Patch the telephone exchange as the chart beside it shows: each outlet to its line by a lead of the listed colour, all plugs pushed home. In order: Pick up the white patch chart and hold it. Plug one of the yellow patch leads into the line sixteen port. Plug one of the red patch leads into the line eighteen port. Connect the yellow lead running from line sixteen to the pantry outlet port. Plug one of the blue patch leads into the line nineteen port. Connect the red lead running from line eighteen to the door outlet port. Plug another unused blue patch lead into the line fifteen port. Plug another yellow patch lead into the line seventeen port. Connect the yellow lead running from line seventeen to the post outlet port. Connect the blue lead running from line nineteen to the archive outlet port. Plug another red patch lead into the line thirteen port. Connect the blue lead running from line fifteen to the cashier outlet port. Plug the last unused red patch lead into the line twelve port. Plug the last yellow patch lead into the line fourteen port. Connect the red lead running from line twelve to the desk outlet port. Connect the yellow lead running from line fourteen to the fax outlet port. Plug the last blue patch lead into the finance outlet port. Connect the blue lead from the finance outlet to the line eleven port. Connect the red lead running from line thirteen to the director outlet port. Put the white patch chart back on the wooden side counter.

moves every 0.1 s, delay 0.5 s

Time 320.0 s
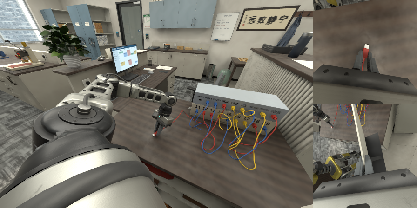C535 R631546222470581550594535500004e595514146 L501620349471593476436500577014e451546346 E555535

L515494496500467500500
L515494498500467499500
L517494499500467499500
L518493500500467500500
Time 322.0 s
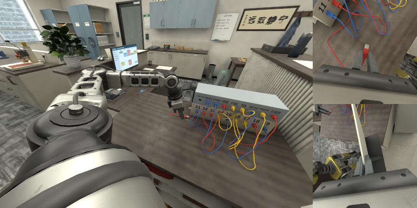C535 R631546222470581550594535500004e595514146 L536593353537593498494500400014e444539345 E555535

L507494510500467500500
L510493511500467500500
L519493514500470500500
L528495516500474500500
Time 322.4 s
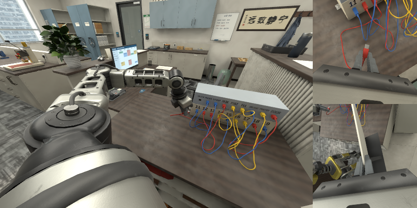C535 R631547222470582550594535500004e595514146 L539591357534593517543501410014e448539346 E555535

L536501519500485500500
L539506522e541502499
L533508524e533500498
L525509524
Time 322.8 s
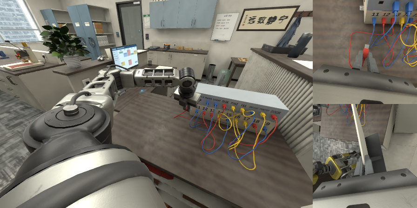C535 R631547222470581550594535500004e595514146 L543588362522593531581500441014e457540348 E555535

L516508520
L509505514
L504503508
L501502504500500499500
